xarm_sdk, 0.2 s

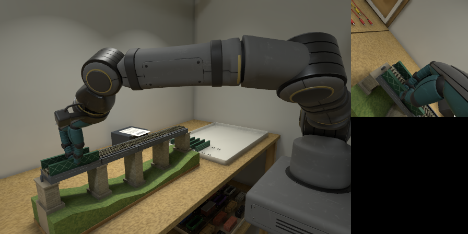R 445 442 996, 8 -2 -100, 99 8 8, 0, tips 14 33 104, 18 46 106, 4 45 105. Base. Camera 6 622 1181, 64 -74 -23, -76 -65 -1
arm.set_servo_cartesian([444.6, 441.6, 996.4, 175.5, 1.4, 94.7])
arm.set_gripper_position(2)
arm.move_thumb(13.6, 33.2, 104.2)
arm.move_index(17.5, 46.4, 105.7)
arm.move_middle(4.2, 45.5, 105.4)
base.move(0.0, 0.0, 0.0)

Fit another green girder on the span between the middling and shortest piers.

arm.set_servo_cartesian([444.7, 441.5, 996.4, 175.5, 1.4, 94.6])
arm.set_gripper_position(0)
arm.move_thumb(13.6, 32.2, 104.2)
arm.move_index(17.6, 47.4, 105.8)
arm.move_middle(4.2, 46.5, 105.4)
base.move(-0.2, 0.1, 0.0)
